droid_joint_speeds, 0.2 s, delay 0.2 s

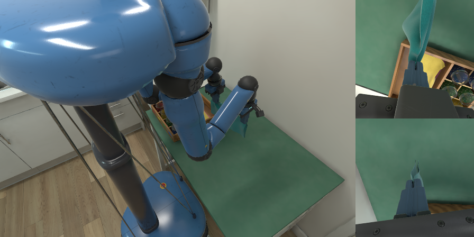R joints -13 6 111 -2 -109 -81, 473 -128 200, 14 1 -99, -99 -6 -14, 2. L joints -23 7 110 -4 -109 -64, 461 66 200, 14 1 -99, -99 -7 -14, 2. Torso joints 774. Base. Camera -114 -553 920, 33 62 -71, 84 -53 -7

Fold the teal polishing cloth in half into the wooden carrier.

[-0.30, 0.12, -0.15, -0.04, 0.02, 0.50, 1.00, 0.37, 0.01, 0.01, 0.06, -0.01, -0.56, 0.98, 0.000, 0.000, 0.000, 0.00]
